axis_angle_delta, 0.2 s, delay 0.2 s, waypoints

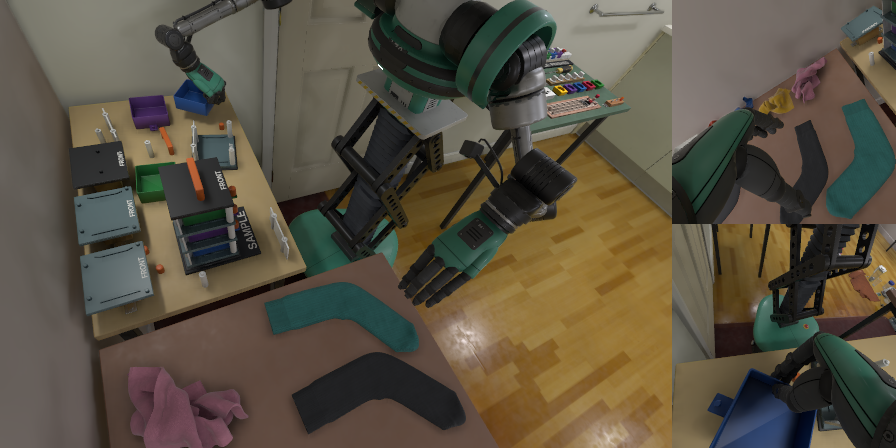R 379 -424 879, -6 -29 -96, -66 73 -18, 0, tips 15 38 124, 24 50 126, 7 51 125, -10 42 57, -22 41 51. L 380 430 1109, 0 0 -100, -100 0 0, 96, tips 15 12 123, 21 -106 124, 4 -106 126, -13 -107 122, -28 -104 102. Base. Camera 752 502 1599, -47 -38 -80, -78 60 18

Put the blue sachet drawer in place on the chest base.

right position: 1.9 5.6 3.3; rotation: 0.04 0.00 -1.00 17.8; thumb: 0.2 1.8 -0.7; index: -0.2 -0.7 -0.4; middle: -0.2 -0.9 -0.4; ring: 0.0 0.0 0.0; little: 0.0 0.0 0.0
left position: 0.0 0.0 0.0; rotation: -0.49 0.82 -0.28 0.2; thumb: 0.0 0.0 0.0; middle: 0.0 0.0 0.0
base: 0.1 -0.1 0.0
